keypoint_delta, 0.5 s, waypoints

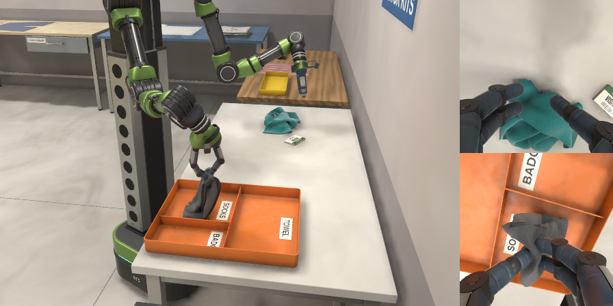R -70 601 1130, 0 100 0, -98 0 -20, 1, tips 0 -11 144, 12 7 146, -12 7 146. L 338 602 1926, 17 99 -1, -7 0 -100, 29, tips 0 24 146, 12 -23 147, -12 -22 147. Base. Camera 762, 0 43 90, 100 0 0

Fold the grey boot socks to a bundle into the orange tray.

R539551526496501495504501505t500520490i500486493m500485493 L501500500499501495499501504t500500500i500500500m500500500
